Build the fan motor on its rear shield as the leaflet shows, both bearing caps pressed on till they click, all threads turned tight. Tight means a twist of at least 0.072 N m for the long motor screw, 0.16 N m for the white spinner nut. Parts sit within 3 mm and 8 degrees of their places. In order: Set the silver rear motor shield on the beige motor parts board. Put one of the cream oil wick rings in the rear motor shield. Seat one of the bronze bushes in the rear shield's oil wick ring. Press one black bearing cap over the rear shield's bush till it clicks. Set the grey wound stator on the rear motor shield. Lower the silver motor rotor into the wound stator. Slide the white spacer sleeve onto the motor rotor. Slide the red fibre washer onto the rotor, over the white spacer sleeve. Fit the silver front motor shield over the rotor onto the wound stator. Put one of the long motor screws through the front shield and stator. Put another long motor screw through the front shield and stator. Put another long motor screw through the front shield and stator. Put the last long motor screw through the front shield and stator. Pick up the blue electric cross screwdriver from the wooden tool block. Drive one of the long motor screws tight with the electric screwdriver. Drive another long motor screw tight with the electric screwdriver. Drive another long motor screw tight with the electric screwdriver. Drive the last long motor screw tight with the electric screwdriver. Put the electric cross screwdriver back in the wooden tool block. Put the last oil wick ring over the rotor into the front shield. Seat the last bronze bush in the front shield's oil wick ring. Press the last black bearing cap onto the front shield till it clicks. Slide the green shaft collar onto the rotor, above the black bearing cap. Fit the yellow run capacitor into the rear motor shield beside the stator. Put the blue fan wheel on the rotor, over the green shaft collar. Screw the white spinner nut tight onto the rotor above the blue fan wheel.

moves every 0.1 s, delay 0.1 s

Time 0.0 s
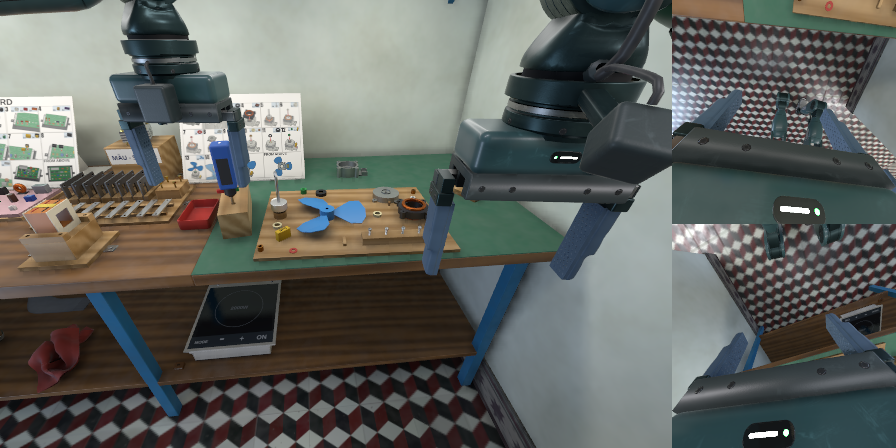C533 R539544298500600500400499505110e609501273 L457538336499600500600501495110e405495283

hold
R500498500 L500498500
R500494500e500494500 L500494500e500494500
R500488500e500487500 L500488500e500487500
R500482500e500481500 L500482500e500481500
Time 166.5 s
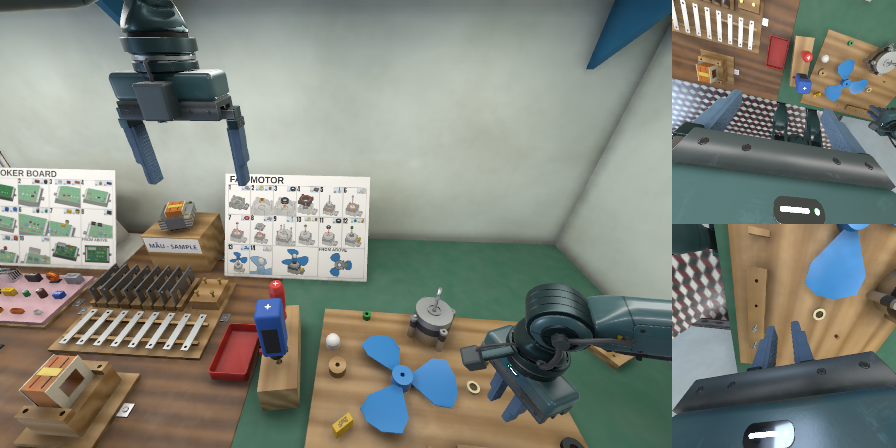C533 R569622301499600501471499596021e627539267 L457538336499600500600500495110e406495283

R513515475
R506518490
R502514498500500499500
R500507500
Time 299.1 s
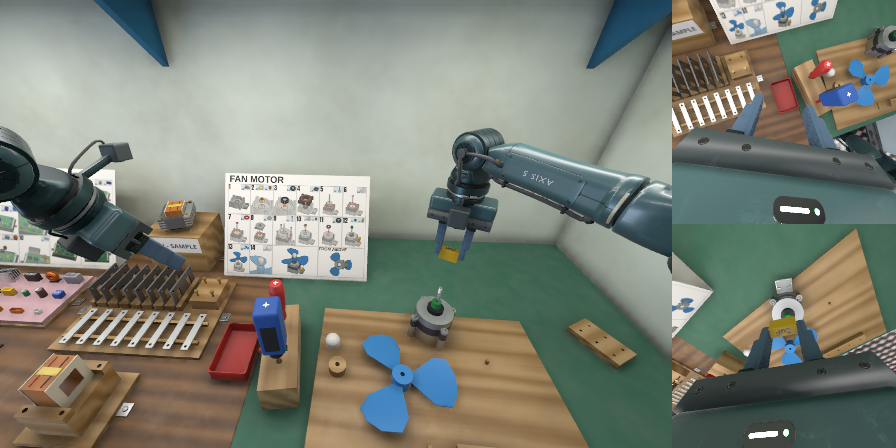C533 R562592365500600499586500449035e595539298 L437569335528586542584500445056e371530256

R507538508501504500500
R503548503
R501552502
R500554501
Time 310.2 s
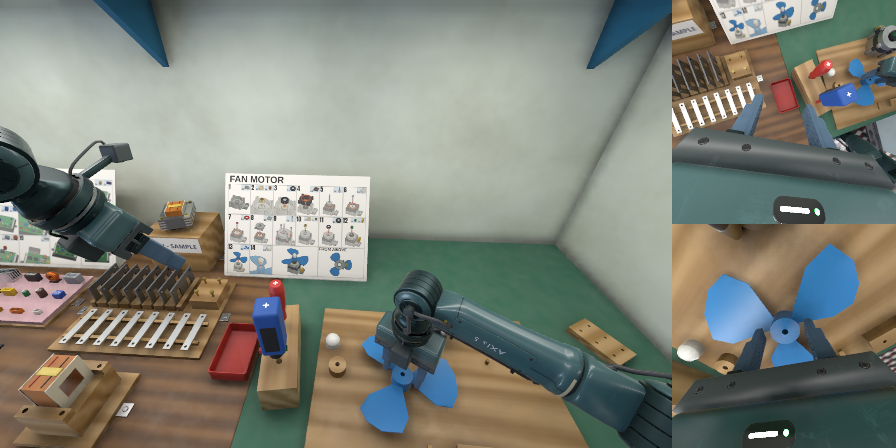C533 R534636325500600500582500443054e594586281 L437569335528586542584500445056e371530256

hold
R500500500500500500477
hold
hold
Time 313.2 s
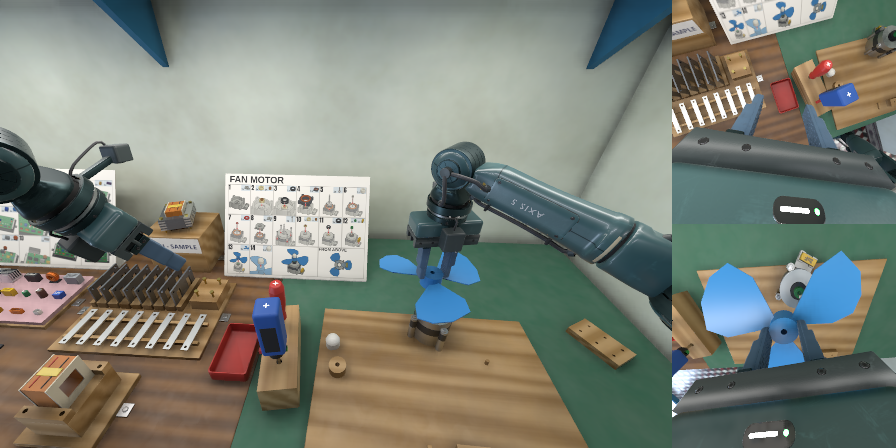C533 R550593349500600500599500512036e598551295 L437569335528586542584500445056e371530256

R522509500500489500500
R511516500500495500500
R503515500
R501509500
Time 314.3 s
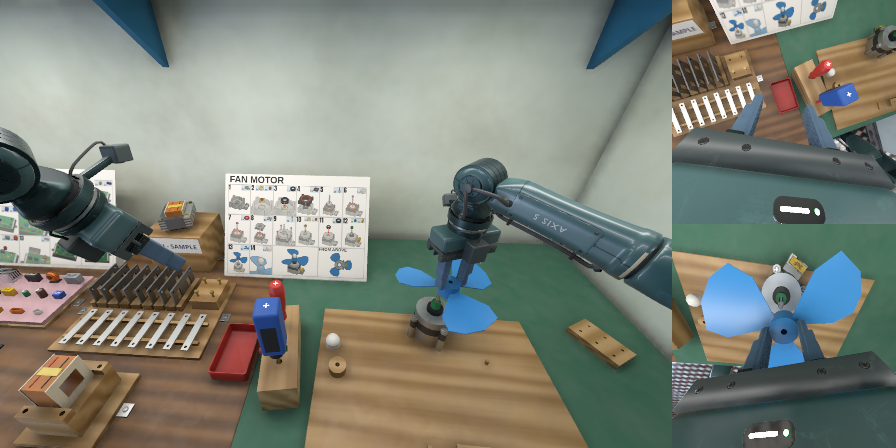C533 R558599349500600500597500526036e604554291 L437569335528586542584500445056e371530256

R499501504
R499501505
R499501505
R499501504
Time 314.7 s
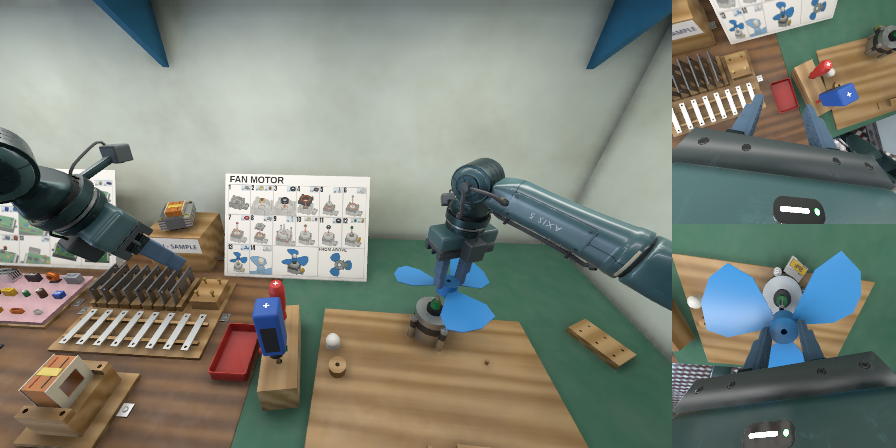C533 R558599351500600500597500526036e603554292 L437569335528586542584500445056e371530256

R498501504
R499501505
R499501505
R499501504
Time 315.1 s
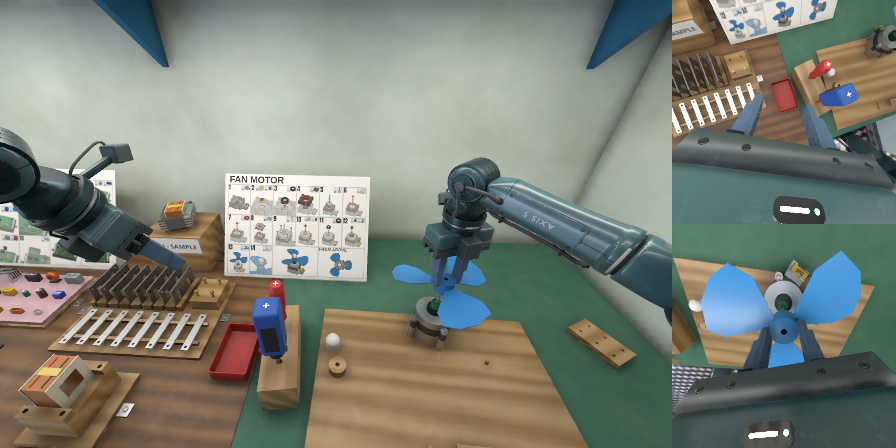C533 R557600353500600500597500526036e601554293 L437569335528586542584500445056e371530256

R499501504
R499501505
R499502503
R500503500
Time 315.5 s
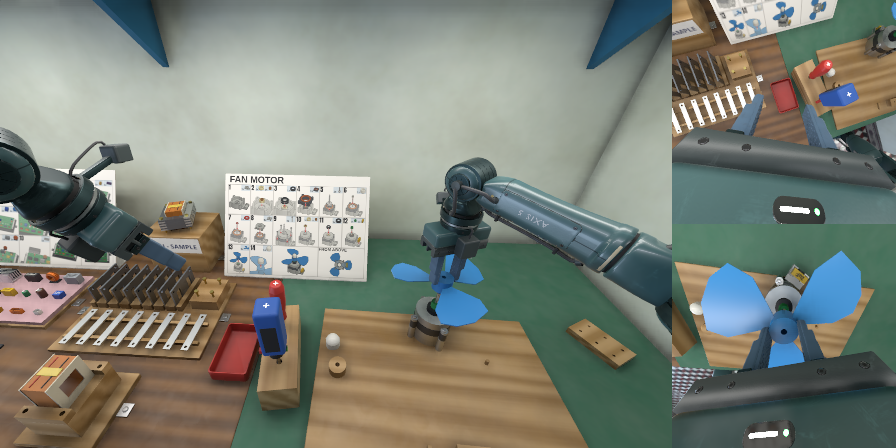C533 R557601355500600500596500526036e599554294 L437569335528586542584500445056e371530256

R500505499
R500505500
R500505501
R500505500
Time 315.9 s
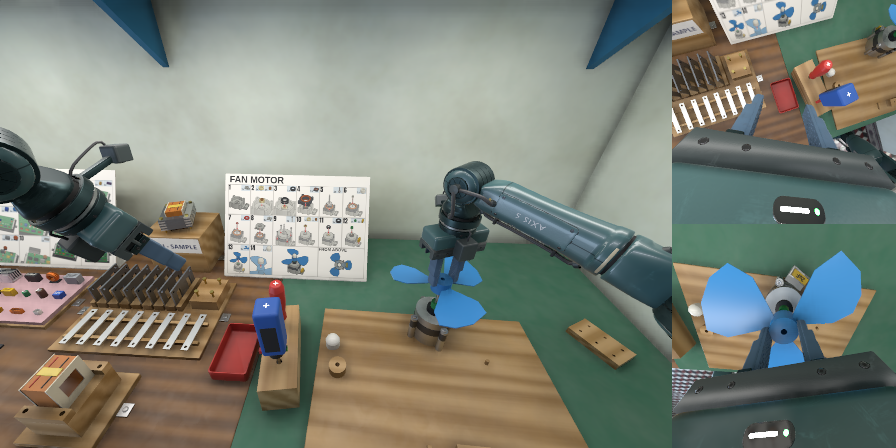C533 R557602355500600500597500526036e599554294 L437569335528586542584500445056e371530256

R500505500
R500504500
R500504500
R500504500
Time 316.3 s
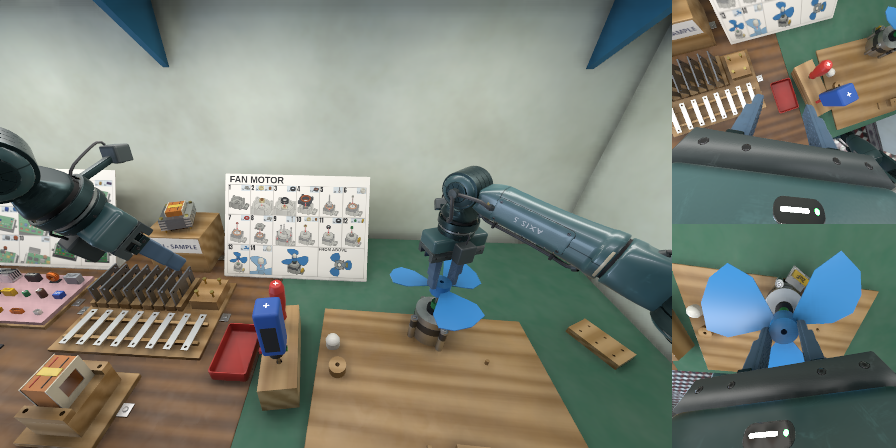C533 R557605355500600500597500526036e599556294 L437569335528586542584500445056e371530256

R500503500
R500500500
hold
hold
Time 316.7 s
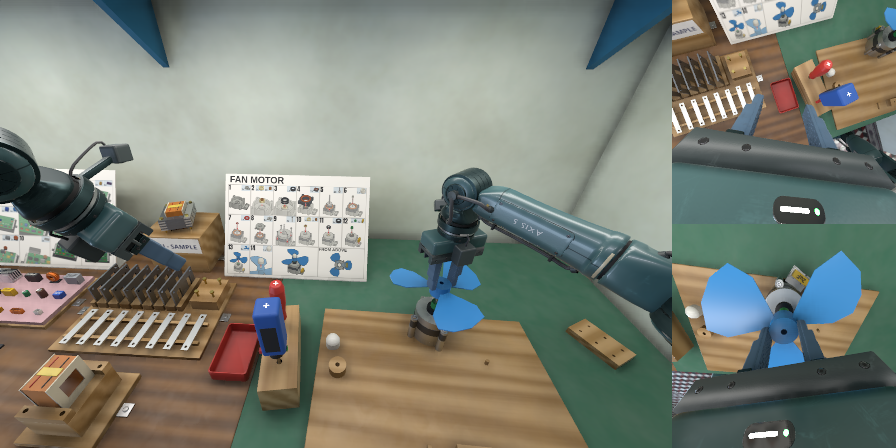C533 R557605355500600500597500526036e599556294 L437569335528586542584500445056e371530256

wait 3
R500501500501500497500
R500502500502500495500
R500502500503499499500
R500501500503499505500
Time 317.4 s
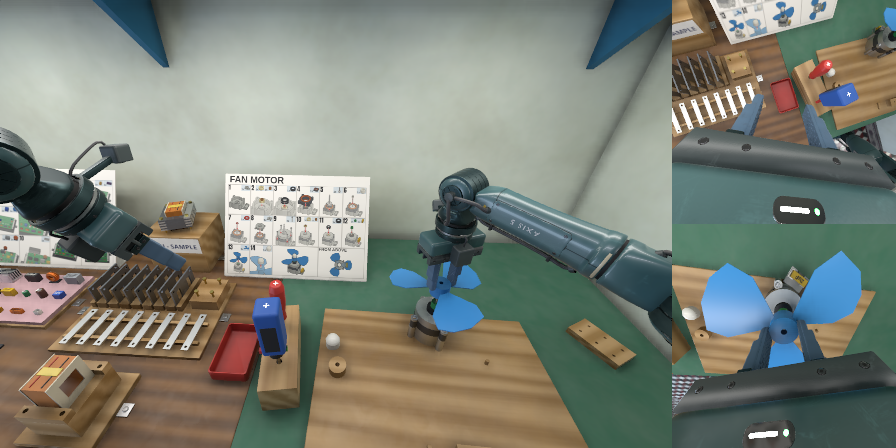C533 R556606355504600502596496526036e599556294 L437569335528586542584500445056e372530256

R501499500499500508500
R500499500494500506500
R499500500493500499500
R499500500495500494500
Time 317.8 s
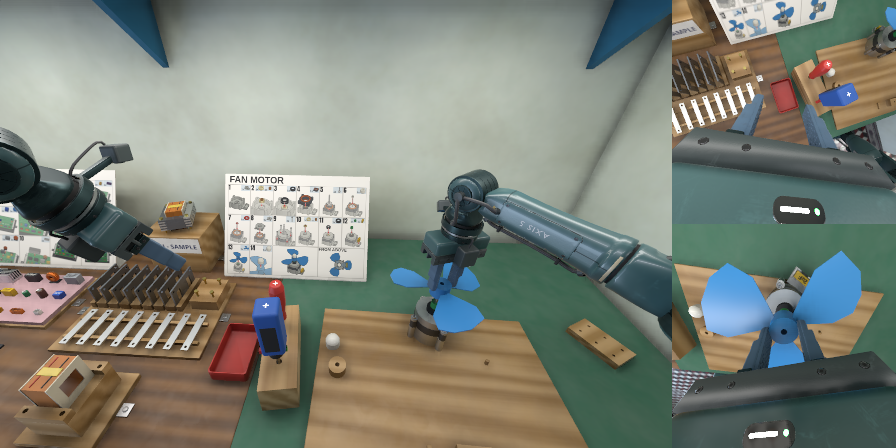C533 R557606355495600500596505527036e600556293 L437569335528586542584500445056e371530256

R500499500500500495500
R501499500504500499500
R501500500504500501500
hold
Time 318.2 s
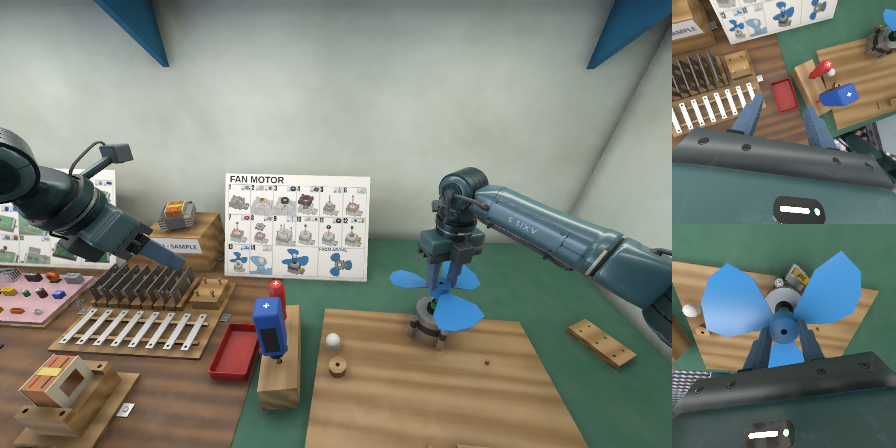C533 R557605355501600498596500527036e598555294 L437569335528586542584500445056e372530256

hold
R500506500
R500512500
R500514500
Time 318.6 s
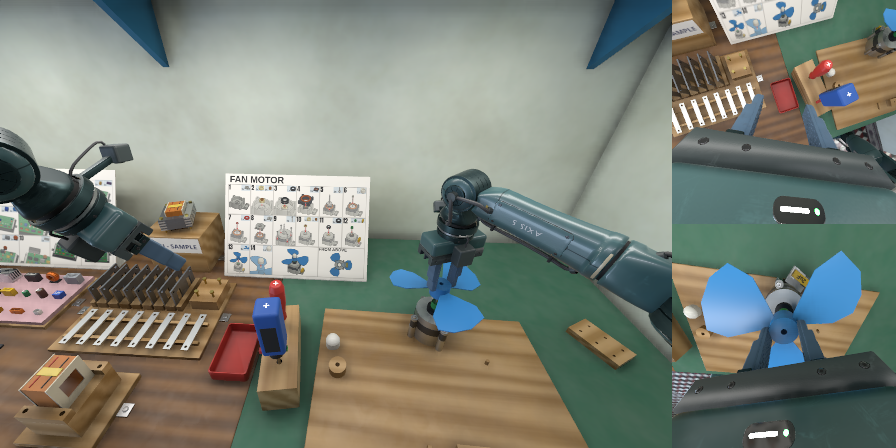C533 R557606355500600500596500527036e599556294 L437569335528586542584500445056e372530256

R500512500
R500508500
R500504500
hold
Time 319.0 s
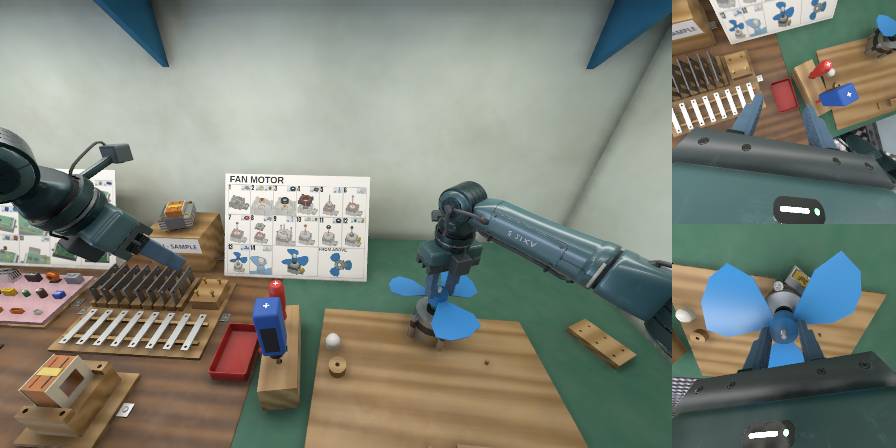C533 R557612355500600500596500527036e599558293 L437569335528586542584500445056e371530256

hold
hold
R500500500500500500513
hold
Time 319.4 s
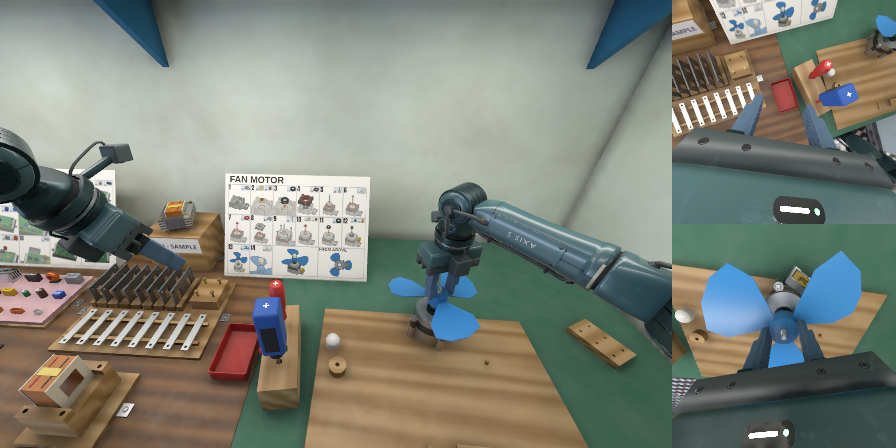C533 R557612355500600500596500527036e599558293 L437569335528586542584500445056e371530256

hold
hold
R500499500
R500491500
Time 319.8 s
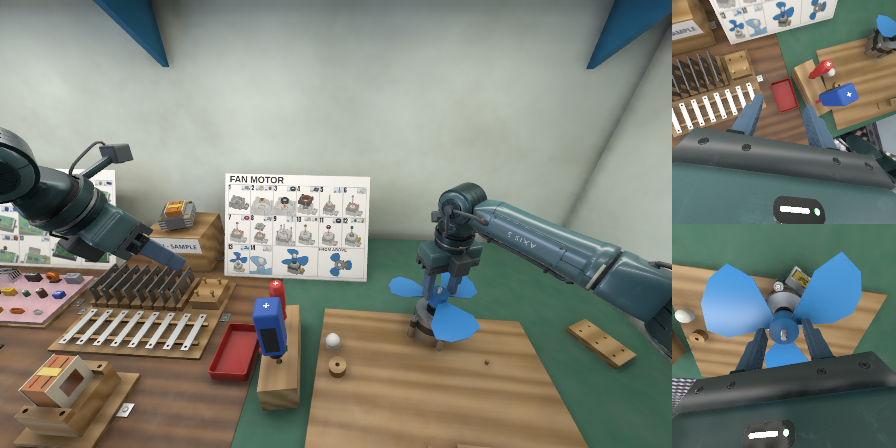C533 R557612355500600500596500527049e599558293 L437569335528586542584500445056e371530256

R499481500500500500495
R493475503
R485476506500498500500
R470485513500495500500
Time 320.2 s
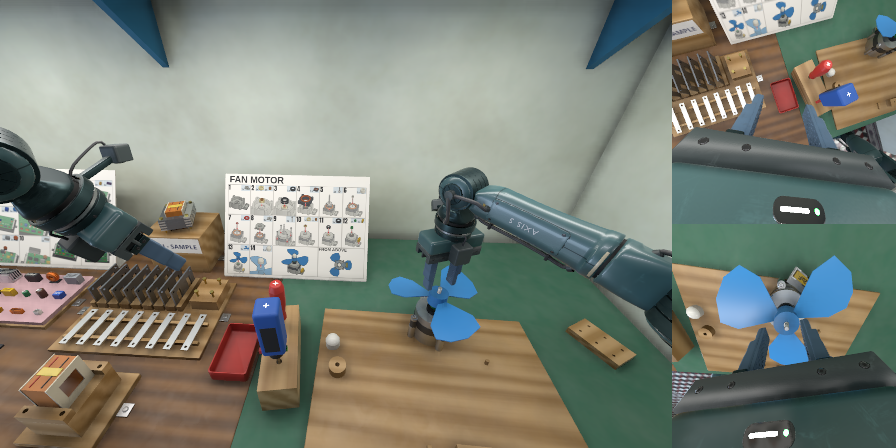C533 R555604356500600500596500527044e598555295 L437569335528586542584500445056e371530256

R458496518500494500500
R452502519500493500500
R454504516500493500500
R455508509501493500500
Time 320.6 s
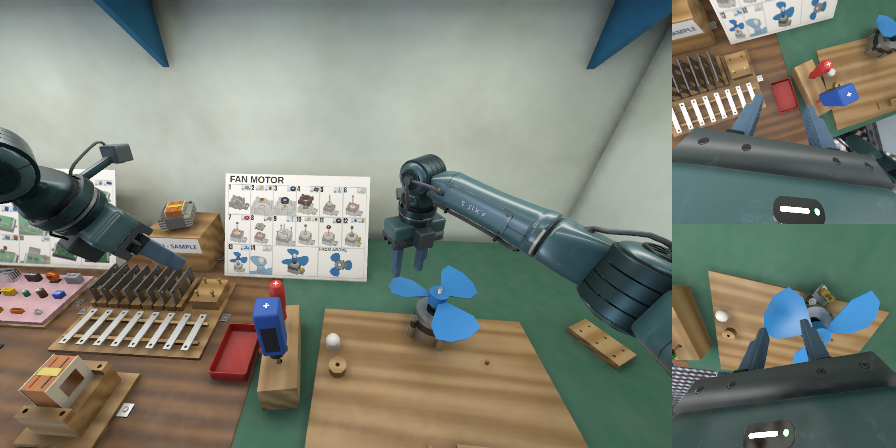C533 R537602363500600499593500536044e583552302 L437569335528586542584500445056e372530256

R458514500501494500500
R461521491500494500500
R465525484500494500500
R466528478501494500500
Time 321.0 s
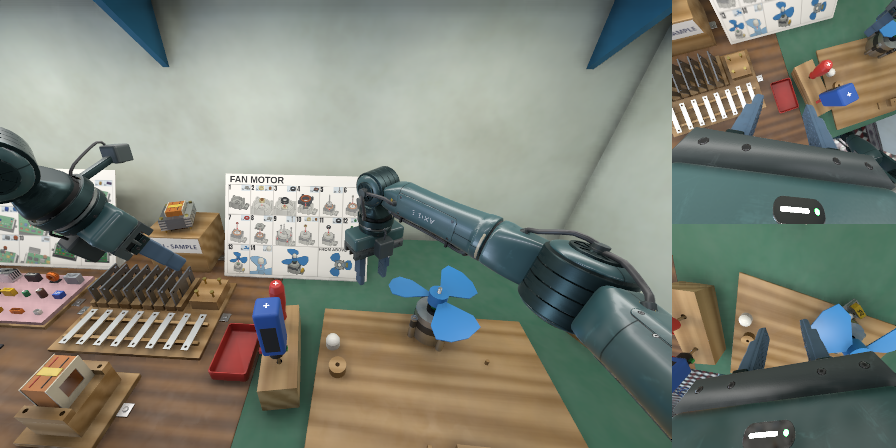C533 R517610361500600500589500546044e566556305 L437569335528586542584500445056e372530256

R466531475500494500500
R467532474500494500500
R470532476500495500500
R481529484500497500500
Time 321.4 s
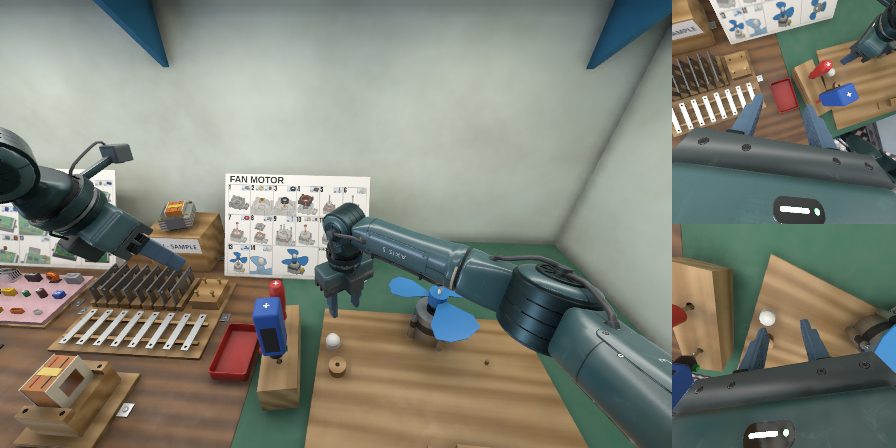C533 R504622351500600500585500553044e562562303 L437569335528586542584500445056e372530256

R491525492
R498517498
R500509500
R500504500
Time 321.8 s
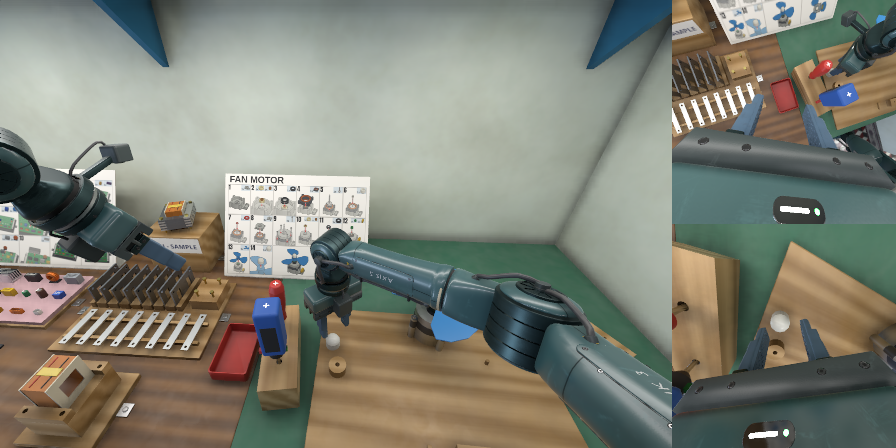C533 R501632348500600500584500554044e559567302 L437569335528586542584500445056e371530256

hold
hold
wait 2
R499501498
R498505497
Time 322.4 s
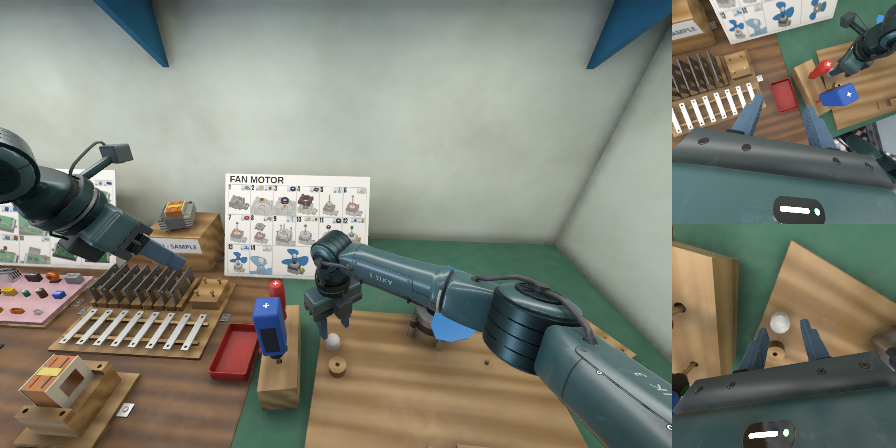C533 R500632348500600500584500554044e559567302 L437569335528586542584500445056e371530256

R497511496
R497516497
R499517498
R500515499
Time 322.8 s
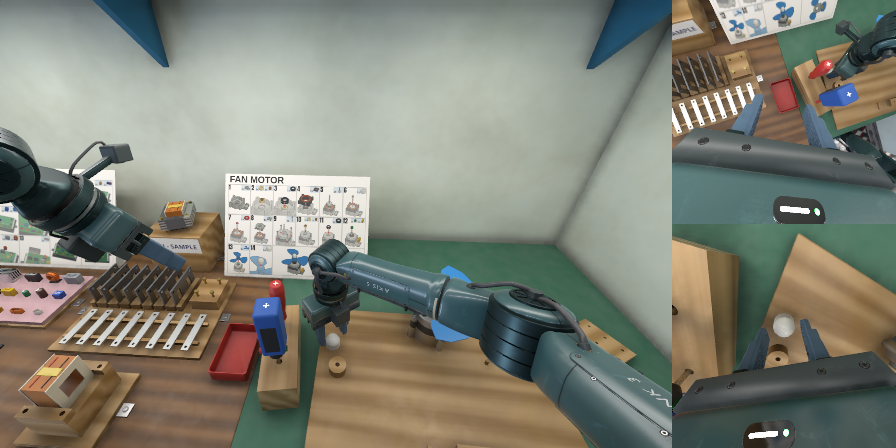C533 R499638346500600500584500554044e557570301 L437569335528586542584500445056e371530256

R500509500
R500505500
hold
hold
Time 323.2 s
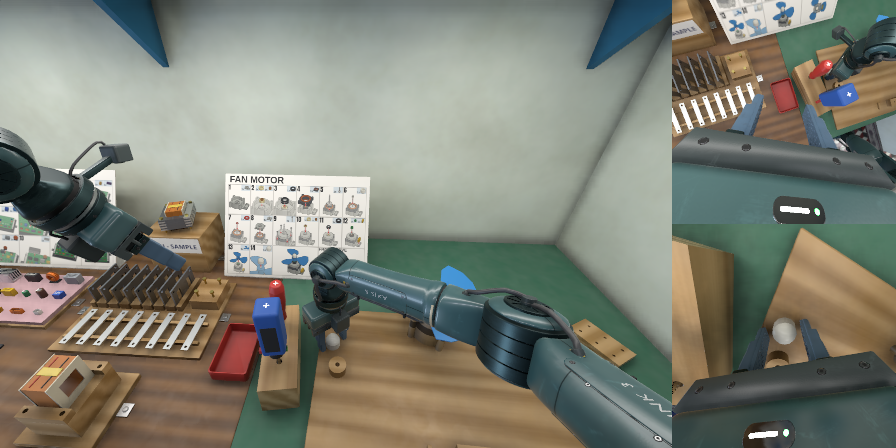C533 R499641346500600500584500554044e557571300 L437569335528586542584500445056e371530256

R500500500500500500478
hold
hold
hold
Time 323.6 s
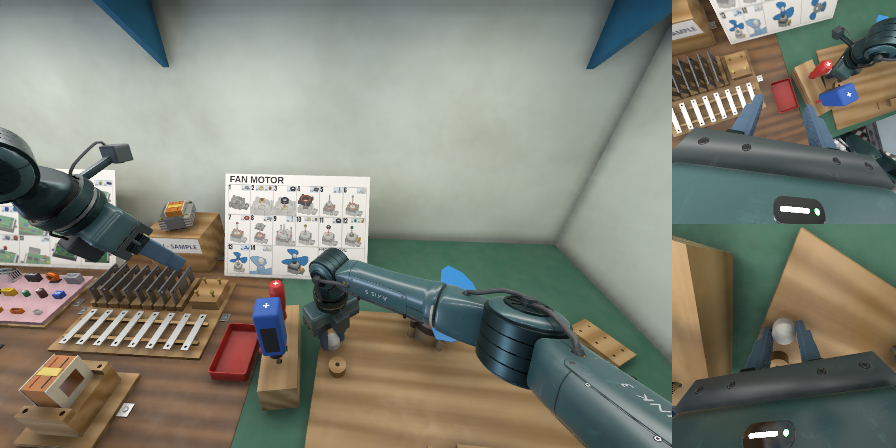C533 R499641346500600500584500554031e557571300 L437569335528586542584500445056e371530256

hold
hold
R500490500
R502479502500498500500
R510470509500490500500
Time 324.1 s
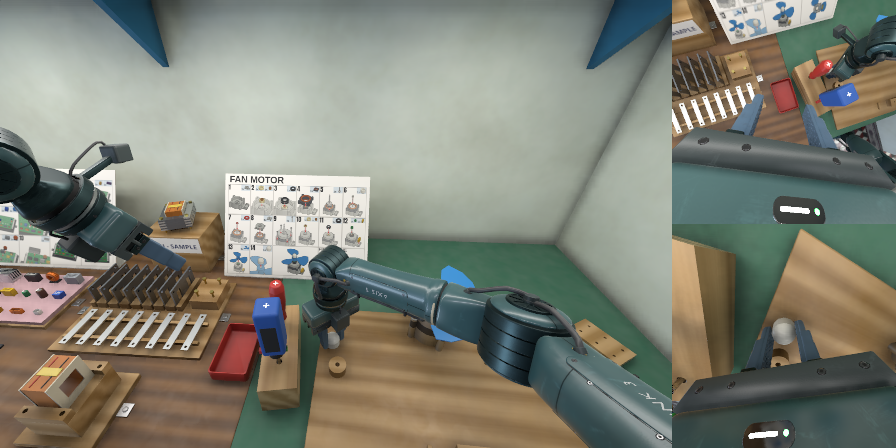C533 R499638346500600500584500554031e557571300 L437569335528586542584500445056e371530256

R519465517500481500500
R526463522499475500500
R529462526499471501500
R530463526499469501500
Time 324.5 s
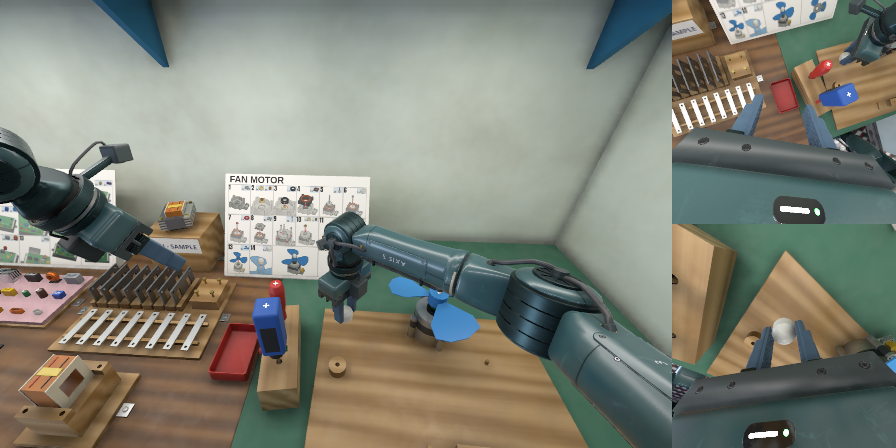C533 R508623354500600500564500577031e562563303 L437569335528586542584500445056e371530256

R531465525500469500500
R532469521500469500500
R534472516500468500500
R537478510500466500500
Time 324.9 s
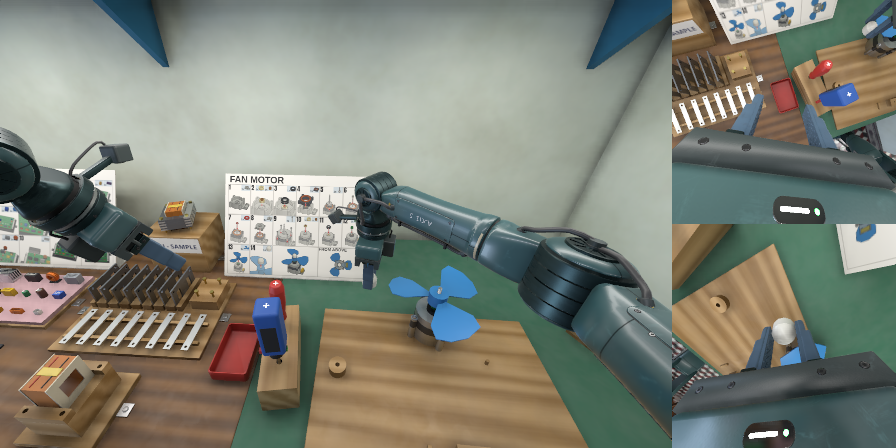C533 R522609364500600500523500597031e567553305 L437569335528586542584500445056e371530256

R539484504499466500500
R542489497499465500500
R543494492500465501500
R544498489500465501500
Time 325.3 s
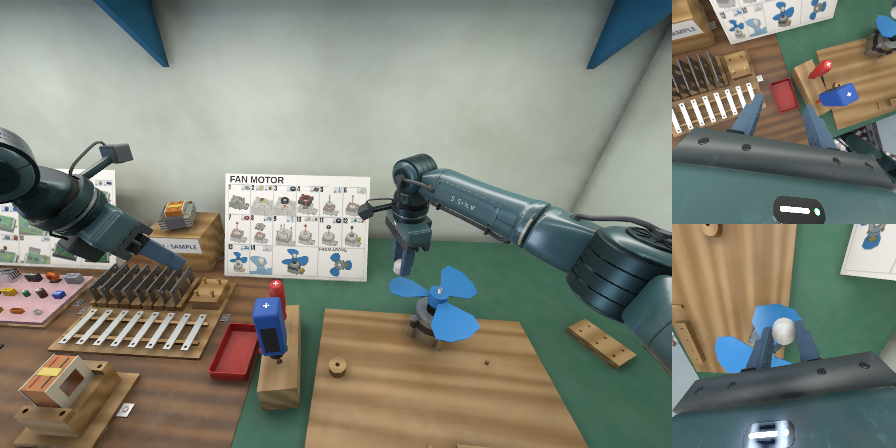C533 R542602364500600500466500594031e584549302 L437569335528586542584500445056e372530256

R543500487499466500500
R536500488499471500500
R526500491499479500500
R515500495500487500500
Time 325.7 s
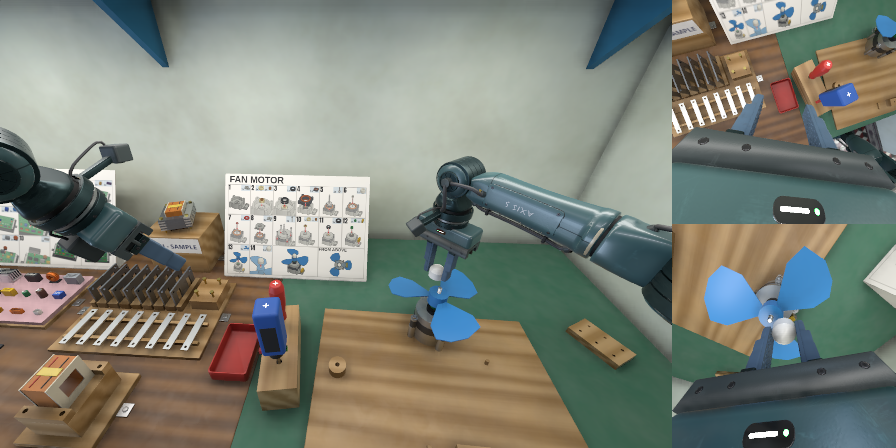C533 R556602360500600500432500574031e595549297 L437569335528586542584500445056e371530256

R508501498500493500500
hold
R501500500
hold
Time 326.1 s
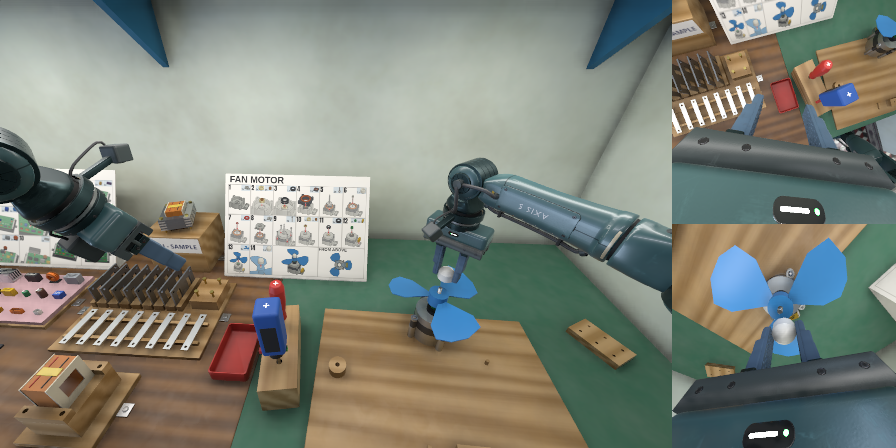C533 R560602359500600500426500567031e599549295 L437569335528586542584500445056e371530256

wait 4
R499500499
R498501498
R497503497
R497503496
R497503496
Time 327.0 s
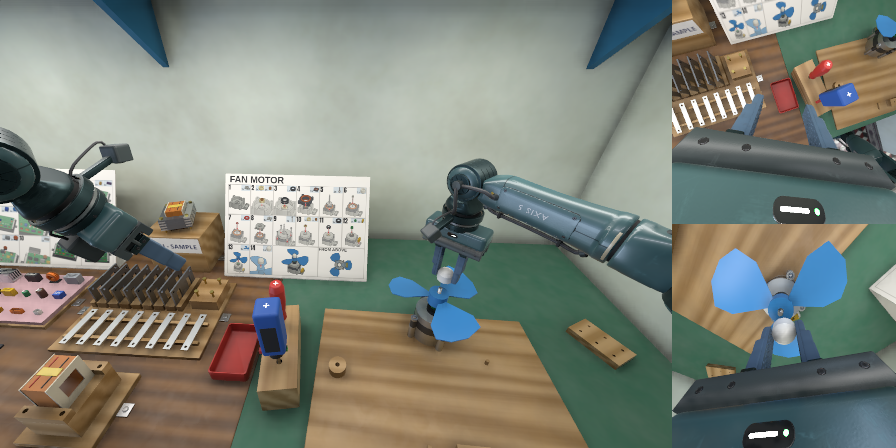C533 R559603358500600500426500567031e599549295 L437569335528586542584500445056e371530256

R497502496
R497502496
R497502496
R497503497
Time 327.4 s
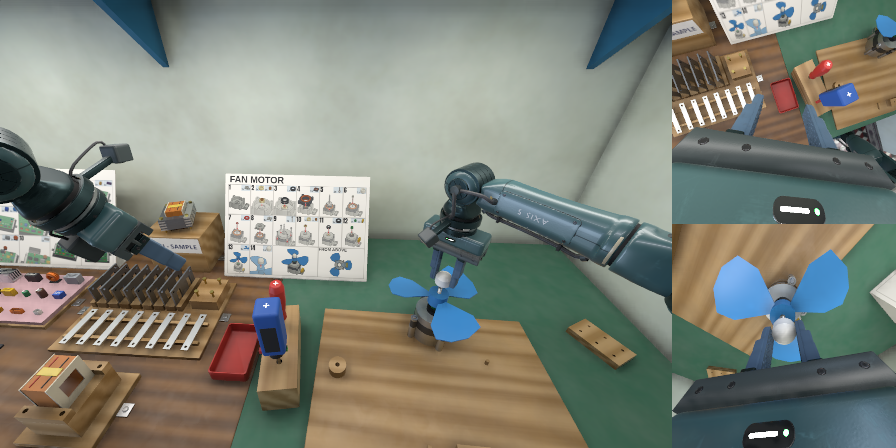C533 R558604356500600500426500567031e600549294 L437569335528586542584500445056e371530256

R496503497
R497503497
R500504499
R502505501
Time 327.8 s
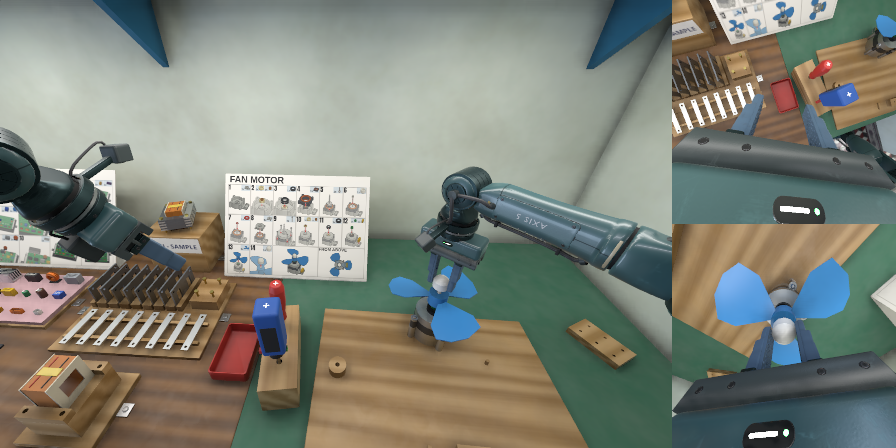C533 R556605355500600500426500567031e600550294 L437569335528586542584500445056e371530256

R501505501
R499505500
R499505499
R500504499
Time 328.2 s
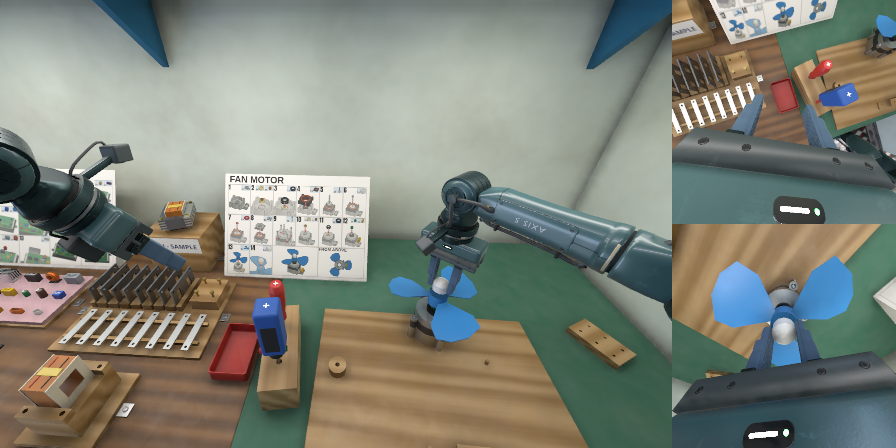C533 R556607355500600500426500567031e600551294 L437569335528586542584500445056e371530256

R500504500
R500500500
hold
hold
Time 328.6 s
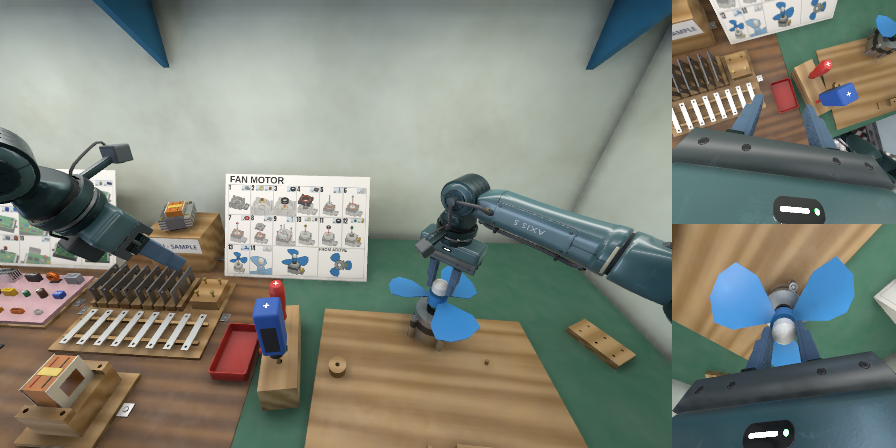C533 R556608355500600500426500567031e600551294 L437569335528586542584500445056e371530256

hold
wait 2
R500503500
R500505501500503499500
R500506501500521499500
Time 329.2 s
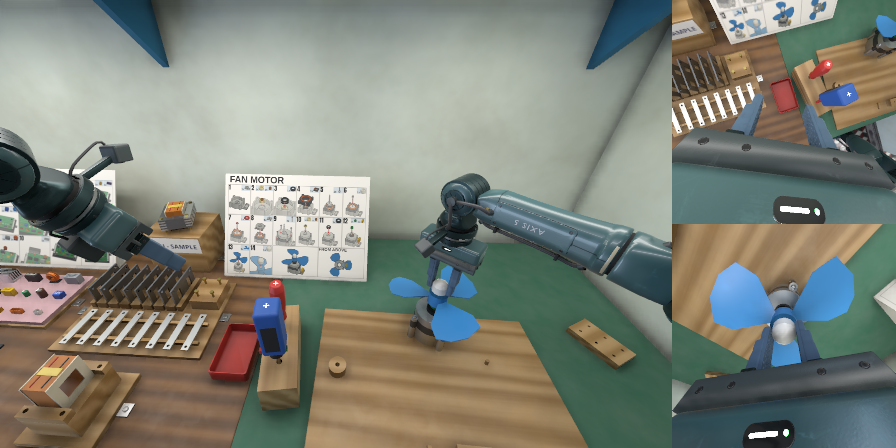C533 R556608355500600500427500568031e600551294 L437569335528586542584500445056e372530257

R500506500500540500500
R500506500500550500500
R500506500500552500500
R500506500500551500500
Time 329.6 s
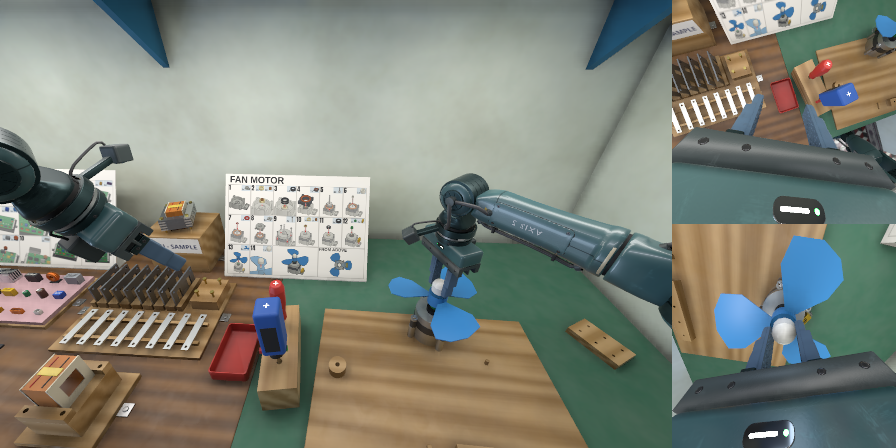C533 R556608355500600500475500597031e600552294 L437569335528586542584500445056e372530257

R500506500500551500500
R500506500500552500500
R500506500500552500500
R500506499500552500500
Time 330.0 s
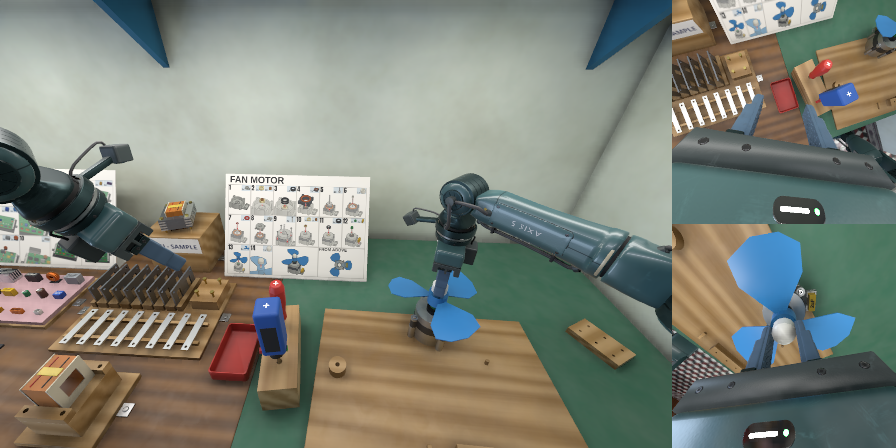C533 R556608355500600500549500587031e599553294 L437569335528586542584500445056e372530257

R500506499500552500500
R500506499500552500500
R500506500499551500500
R499506500499551500500
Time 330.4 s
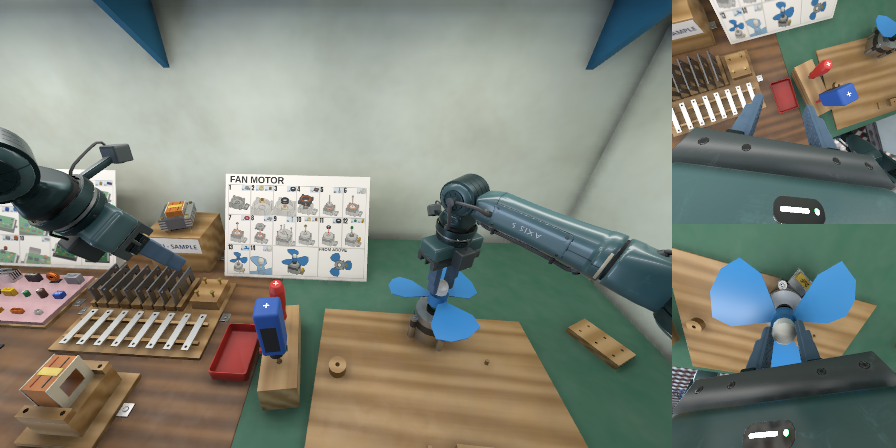C533 R556608355500600500598500521031e599555294 L437569335528586542584500445056e371530257

R499506499500551500500
R499506499500552500500
R499506499500552500500
R499506500500552500500
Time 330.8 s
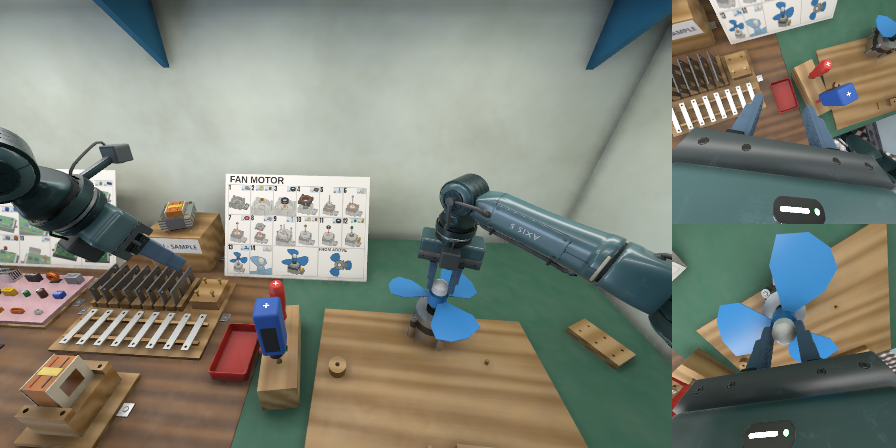C533 R557608355501600500586500448031e599556294 L437569335528586542584500445056e371530257

R499506500500552500500
R499506500500552500500
R499506500500551500500
R499506500500552500500
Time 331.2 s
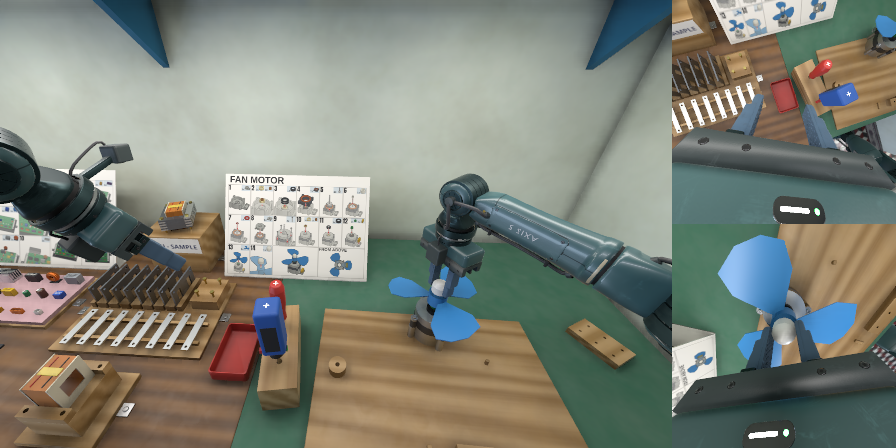C533 R557608355501600500526500403031e598558294 L437569335528586542584500445056e371530257

R499506500500552500500
R499506500500552500500
R499505500500549500510
R499503500500531500508
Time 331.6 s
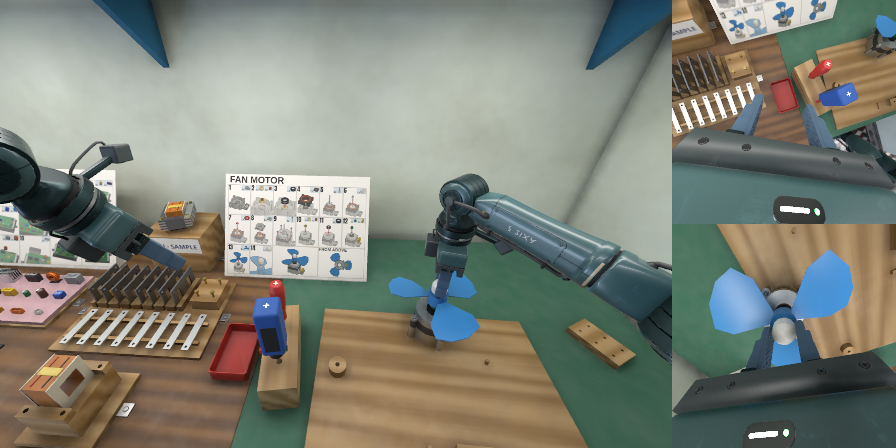C533 R557608355500600500461500408031e598559294 L437569335528586542584500445056e371530257

R499501500
R499497500
R500497499501497500500
R500499500500478500500
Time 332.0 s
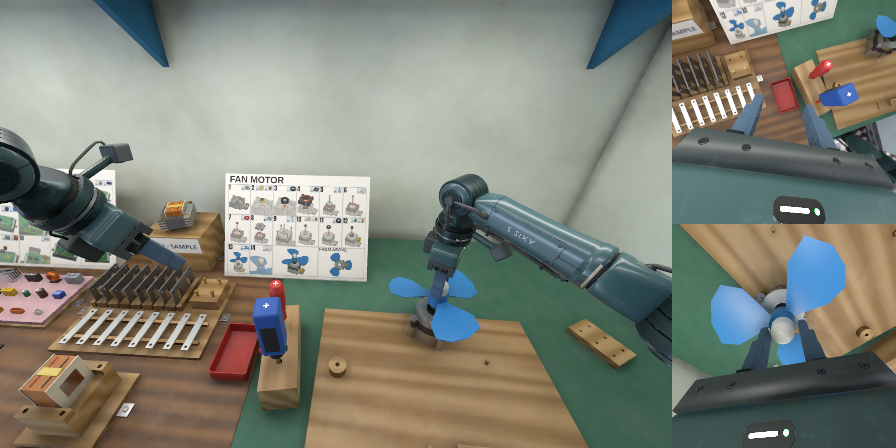C533 R556608355500600500447500416039e598560294 L437569335528586542584500445056e371530256

R500500501500458501500
R500500501500448501500
R501500500500447501500
R500500499500447500500
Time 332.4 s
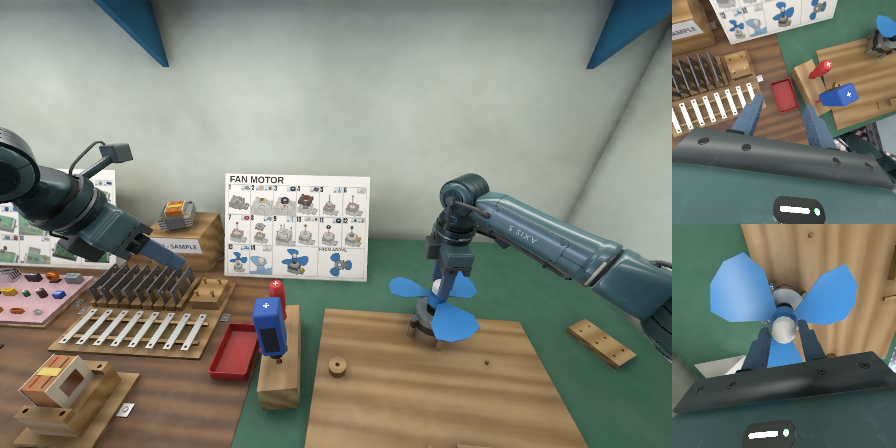C533 R556608355500600500504500400039e598559294 L437569335528586542584500445056e371530256

R500500500500448500500
R500500500500447501500
R500500501499447501500
R500500500500446500500
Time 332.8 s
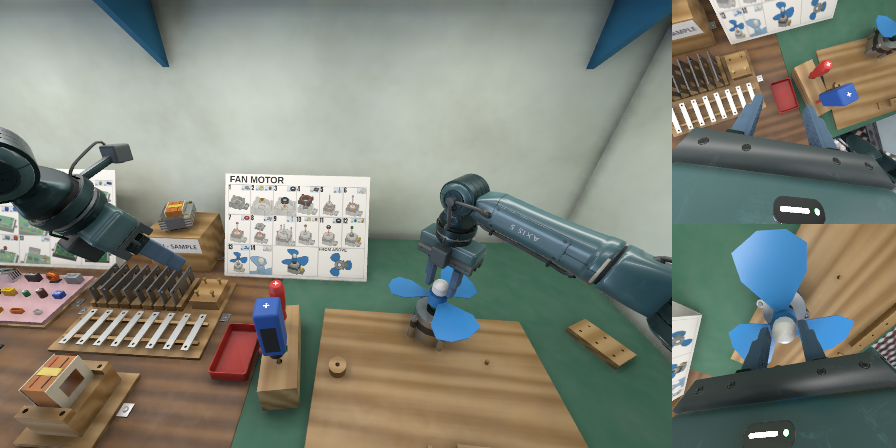C533 R556608355500600500573500432039e599557294 L437569335528586542584500445056e372530256

R500500500500446500500
R500500500500447501500
R500500500499447501500
R500500500500447501500
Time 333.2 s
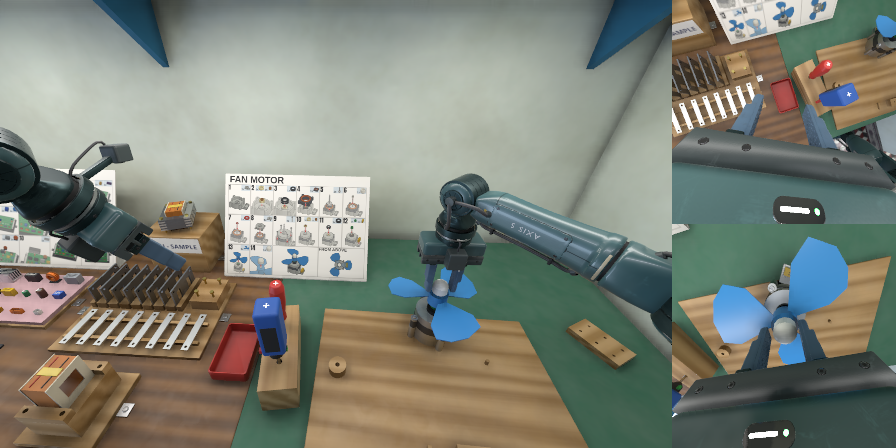C533 R556608355500600500599500514039e599555294 L437569335528586542584500445056e371530256

R500500500500447501500
R501500500500447500500
R500500500500447500500
R500500500500447501500
